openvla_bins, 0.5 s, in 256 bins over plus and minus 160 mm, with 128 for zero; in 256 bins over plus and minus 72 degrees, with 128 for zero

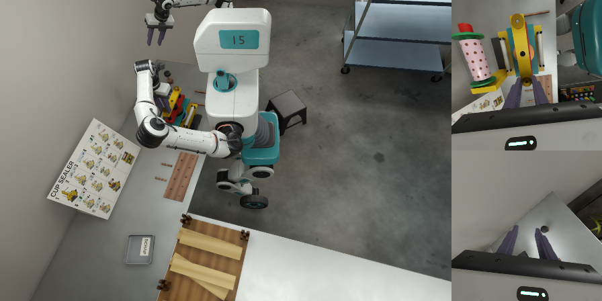R -380 -573 1346, -42 38 82, 82 -23 53, 46. L -284 -193 1192, 9 46 89, 96 20 -20, 26. Base. Camera 1209, -9 -45 -89

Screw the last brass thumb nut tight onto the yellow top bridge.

128 128 128 128 128 128 92 129 131 134 128 128 128 1 128 128 128
